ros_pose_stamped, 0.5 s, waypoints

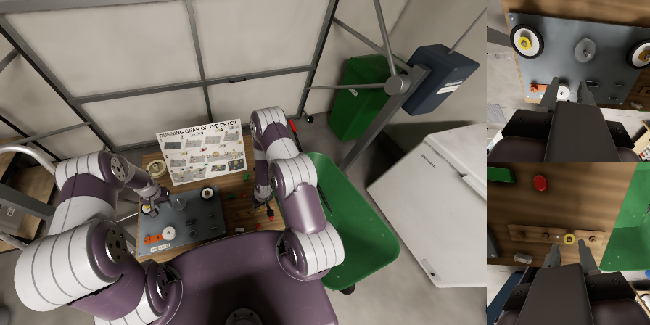R 326 -180 60, 0 0 -100, 26 -96 0, 38. L 405 242 138, 0 0 -100, -9 -100 0, 39. Base. Camera 13 -18 909, 56 -15 -82, -25 -97 0
right_pose: {position: {x: 0.3257, y: -0.1796, z: 0.0600}, orientation: {x: -0.991, y: -0.133, z: 0.000, w: 0.001}}
right_gripper: {position: 0.0375}
left_pose: {position: {x: 0.4052, y: 0.2418, z: 0.1385}, orientation: {x: 0.999, y: -0.046, z: 0.002, w: 0.001}}
left_gripper: {position: 0.0388}
base: {forward: 0.0000, left: 0.0000, turn_left: 0.000}

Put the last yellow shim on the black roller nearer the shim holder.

right_pose: {position: {x: 0.3276, y: -0.1814, z: 0.0252}, orientation: {x: -0.991, y: -0.133, z: 0.000, w: 0.002}}
left_pose: {position: {x: 0.4053, y: 0.2418, z: 0.1385}, orientation: {x: 0.999, y: -0.046, z: 0.001, w: 0.001}}
